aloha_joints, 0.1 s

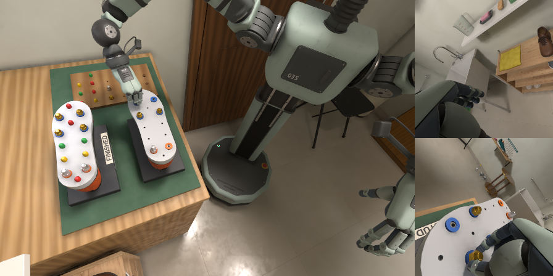R joints 147 40 -50 89 -57 -46 -79, 381 -476 190, 0 0 -100, 52 85 0, 4, tips 12 28 105, 13 51 105, 5 37 56, -8 34 50. L joints 150 21 49 97 56 -18 -17, 546 135 379, 0 0 -100, -100 0 0, 81, tips 13 10 103, 18 -89 104, 3 -89 105, -11 -90 102. Torso joints 811. Base. Camera 750 -158 737, -53 -8 -84, -38 91 15
[2.617, 0.372, 0.853, 1.691, 0.970, -0.306, -0.294, 1.00, 0.013, 0.010, 0.103, 0.018, -0.089, 0.104, 0.003, -0.089, 0.105, -0.011, -0.090, 0.102, 2.563, 0.695, -0.878, 1.557, -0.999, -0.795, -1.374, 0.05, 0.012, 0.028, 0.105, 0.013, 0.051, 0.105, 0.005, 0.037, 0.056, -0.008, 0.034, 0.050, 0.811, 0.000, 0.000, 0.000]

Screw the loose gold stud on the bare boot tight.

[2.617, 0.372, 0.853, 1.692, 0.969, -0.305, -0.293, 1.00, 0.013, 0.010, 0.103, 0.018, -0.089, 0.104, 0.003, -0.089, 0.105, -0.011, -0.090, 0.102, 2.679, 0.602, -0.964, 1.813, -0.834, -0.470, -1.209, 0.00, 0.014, 0.039, 0.101, 0.015, 0.041, 0.101, 0.005, 0.037, 0.055, -0.008, 0.034, 0.049, 0.811, 0.000, 0.000, 0.000]
